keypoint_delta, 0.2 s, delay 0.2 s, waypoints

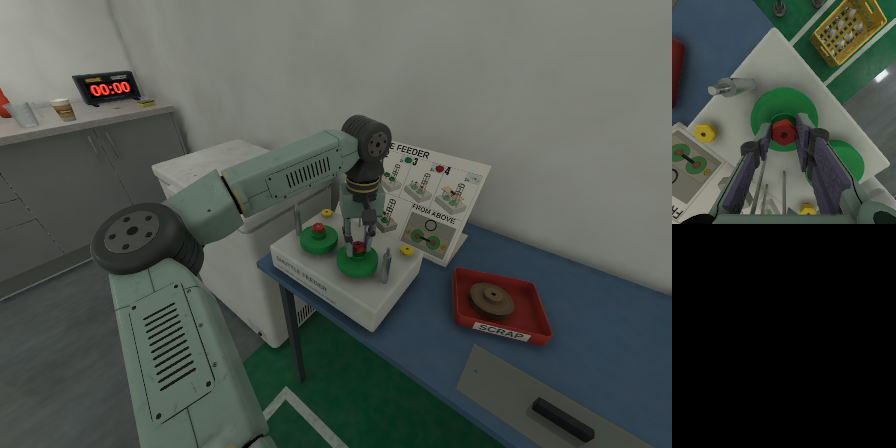R 52 406 472, 0 100 1, -99 0 -12, 30. Base. Camera 515, 0 59 80, 100 0 0

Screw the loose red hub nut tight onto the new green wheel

R500501500476501548521501449 B500500500
